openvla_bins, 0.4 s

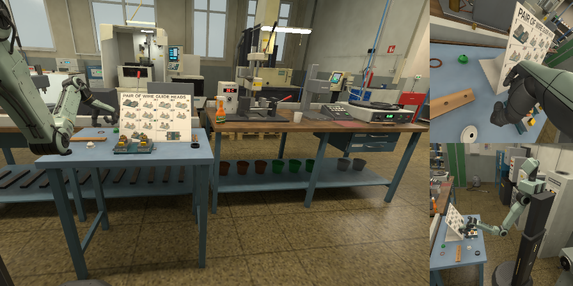R -602 -92 1124, -8 92 39, 70 -23 67, 30, tips 22 22 129, 22 90 130, 8 52 90, -13 48 79. Base. Camera 1320, 5 -93 -37

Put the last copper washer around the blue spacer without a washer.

76 120 181 130 98 116 66 128 128 128 128 128 128 128 128 128 128 128 128 128 128 128
